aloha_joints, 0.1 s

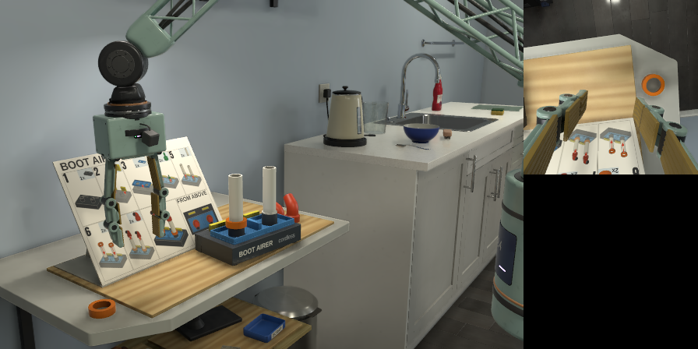R joints -15 53 79 -1 49 58, 918 228 147, -2 -1 -100, 69 73 -2, 76. Torso joints 179. Base. Camera 486 1211 518, 17 -96 -24, -99 -17 0
[-0.254, 0.918, 1.385, -0.011, 0.856, 1.018, 0.43, 0.179, 0.000, 0.000, 0.000]

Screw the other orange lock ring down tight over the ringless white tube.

[-0.282, 0.980, 1.303, 0.005, 0.856, 0.729, 0.43, 0.179, 0.000, 0.000, 0.000]
